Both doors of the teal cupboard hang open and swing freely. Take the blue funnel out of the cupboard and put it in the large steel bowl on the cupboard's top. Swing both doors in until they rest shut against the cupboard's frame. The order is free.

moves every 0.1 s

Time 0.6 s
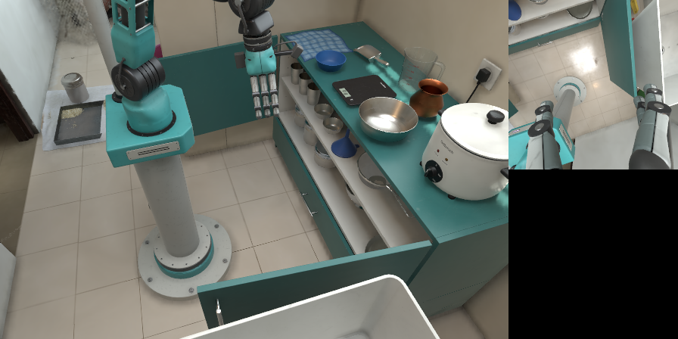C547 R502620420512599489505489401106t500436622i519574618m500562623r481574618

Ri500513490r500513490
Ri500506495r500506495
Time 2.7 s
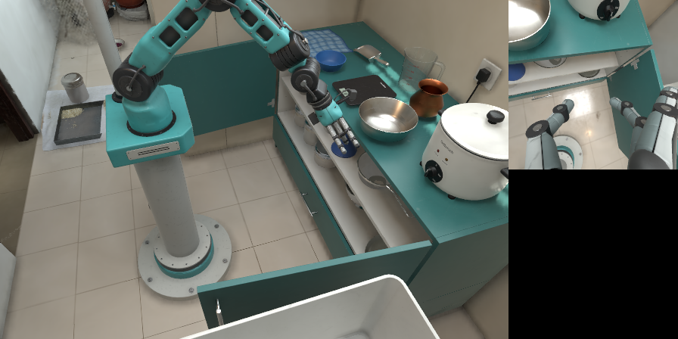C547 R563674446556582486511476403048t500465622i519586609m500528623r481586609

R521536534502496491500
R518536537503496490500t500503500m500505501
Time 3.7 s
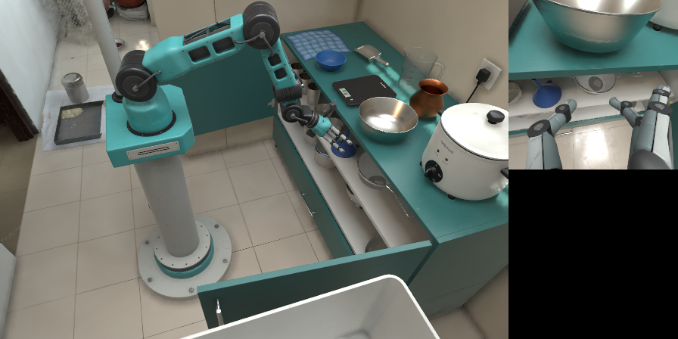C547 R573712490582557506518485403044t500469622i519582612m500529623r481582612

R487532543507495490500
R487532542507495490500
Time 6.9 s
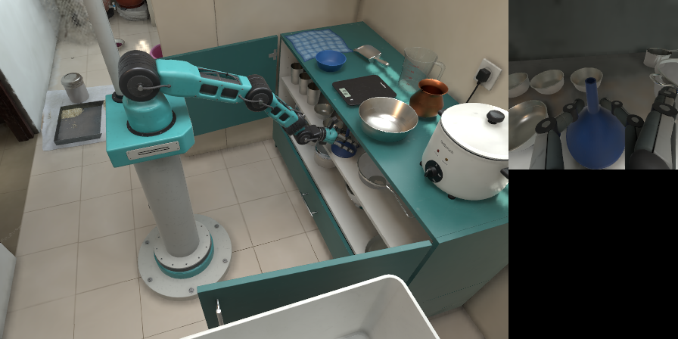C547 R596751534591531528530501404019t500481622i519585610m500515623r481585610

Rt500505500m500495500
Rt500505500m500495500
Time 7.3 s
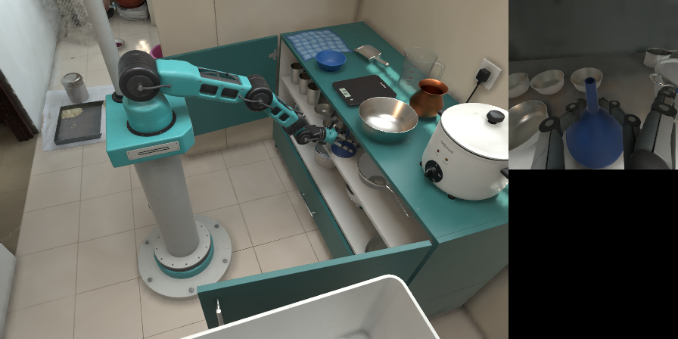C547 R596751534591531528530501404015t500483622i519585610m500513624r481585610

R500499500t500505498i500497503m500490496r500497503
R499496500t500507498i500495504m500490496r500495504
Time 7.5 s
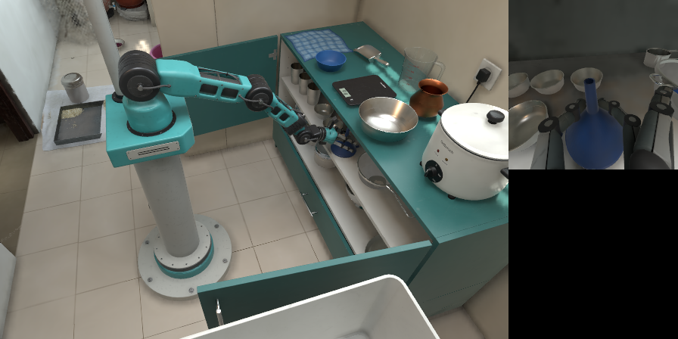C547 R595751534591531528530501404014t500483622i519582612m500512623r481582612

R498494499i500496503r500496503
R496495498i500496503r500496503
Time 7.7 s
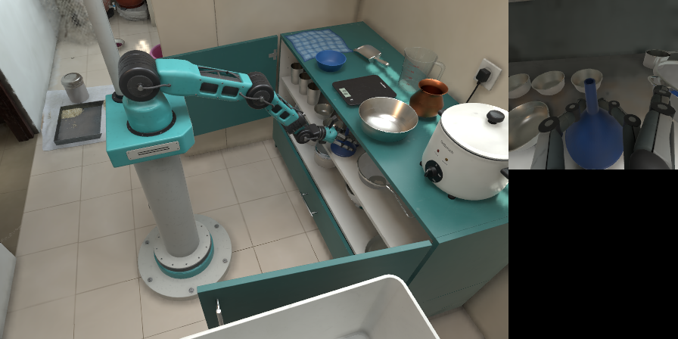C547 R595749534591531528530500404013t500484622i519579614m500512623r481579614

R495497498i500496503r500496503
Ri500496503r500496503
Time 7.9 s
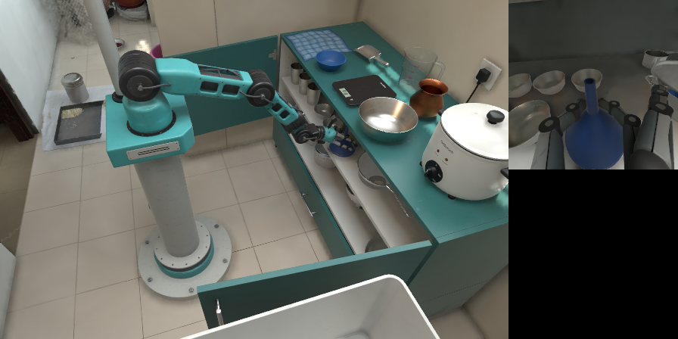C547 R594749533591531528530500404013t500484622i519578616m500512623r481578616

hold
R500500500i500499501r500499501
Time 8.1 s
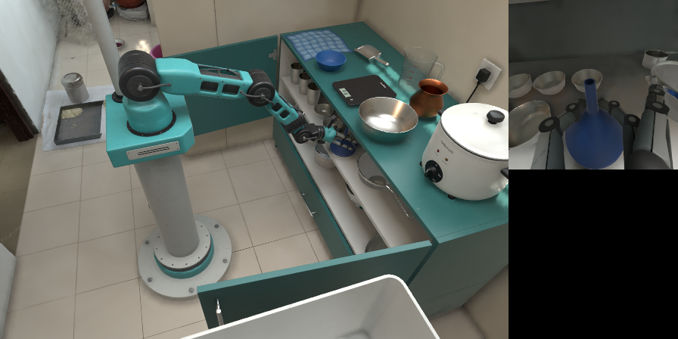C547 R594749533591531528530500404013t500484622i519576617m500512623r481576617

hold
R495499499
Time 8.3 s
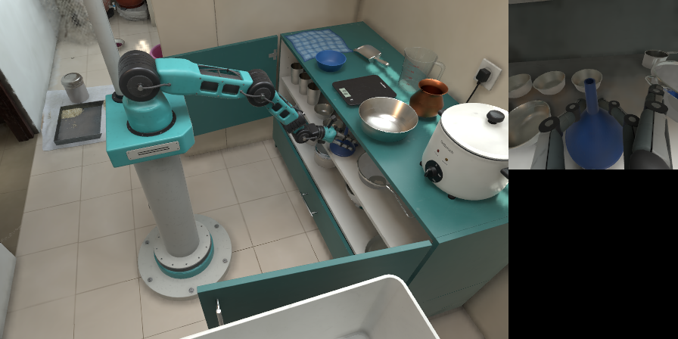C547 R594749533591531528530500404013t500484622i519576617m500512623r481576617

R487499496499500501500
R478497493499500503500
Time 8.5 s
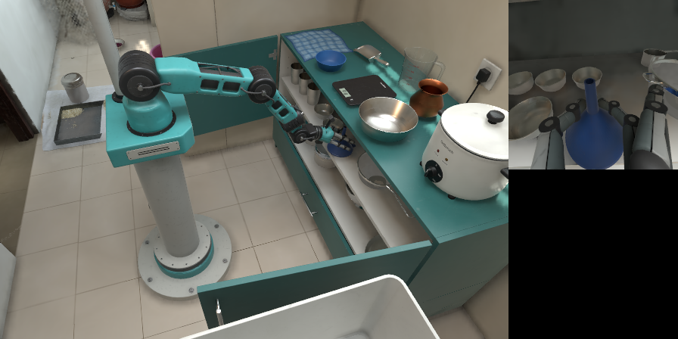C547 R590748532590532528530500404013t500484622i519576617m500512623r481576617

R470495491499500503500
R464493488499500504500
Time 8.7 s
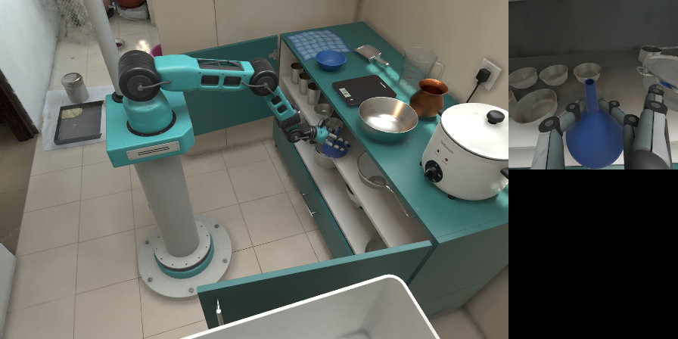C547 R582747530590535528530500404013t500484622i519576617m500512623r481576617

R459491486498500505500
R459487484498501504500
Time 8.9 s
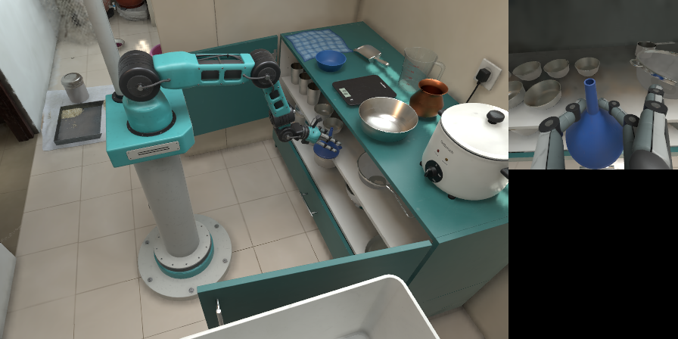C547 R573745527588538527529500404013t500484622i519576617m500512623r481576617

R461483483499501504500
R465476481499501504500
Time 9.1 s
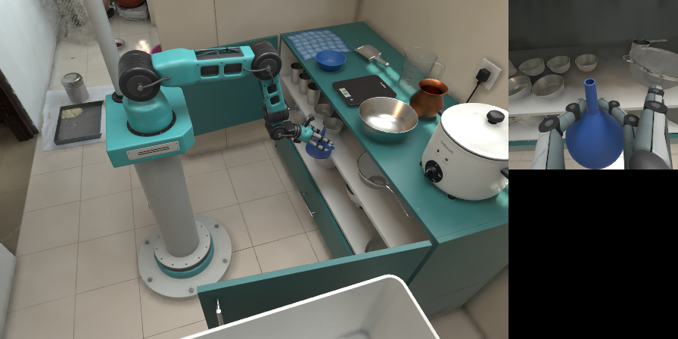C547 R565741523587541526529500404013t500484622i519576617m500512623r481576617

R469469480499502504500
R476463479499503503500
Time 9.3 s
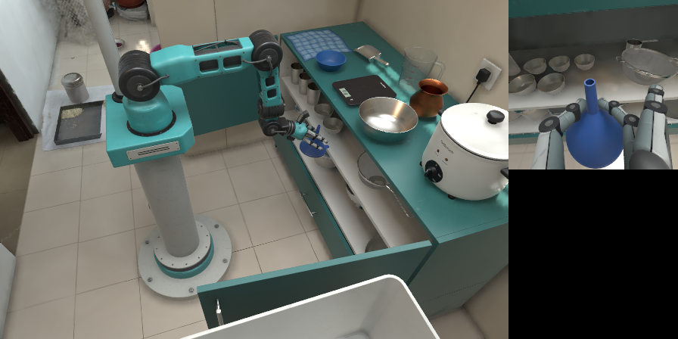C547 R558733518587544524527500404013t500484622i519576617m500512623r481576617

R483458478499503502500
R490454478500503502500
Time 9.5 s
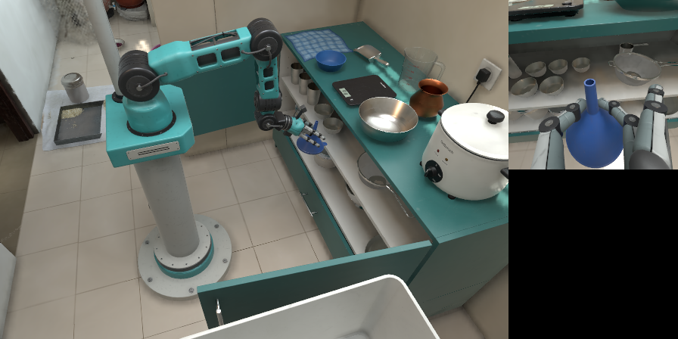C547 R555724513586545522525500403013t500484622i519576617m500512623r481576617

R497452480500504501500
R501451481500504501500
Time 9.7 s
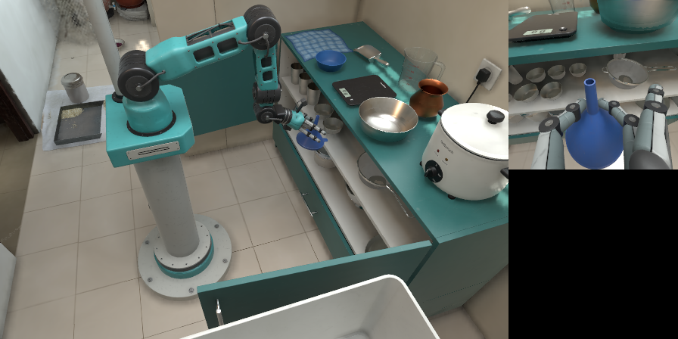C547 R554713509587546519522500402013t500484622i519576617m500512623r481576617

R503451481500504501500
R504452481500504500500
